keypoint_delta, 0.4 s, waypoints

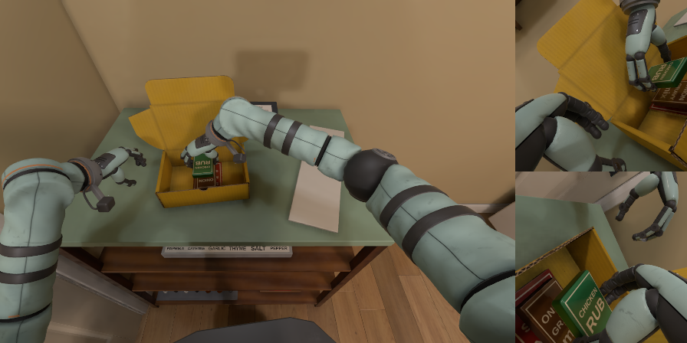R -146 461 426, -7 96 26, -99 -3 -14, 51, tips 13 7 104, 18 70 105, 4 70 105. L -286 418 354, 8 94 33, -21 34 -91, 36, tips 12 -15 104, 18 -64 105, 3 -63 105. Base. Camera 542, 1 76 65, 100 -1 0

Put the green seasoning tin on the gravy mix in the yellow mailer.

R500536501486499497516500501t501512499i500493499m500496499 L501500500498501496500498504t499500500i500500500m500500500 B500500500
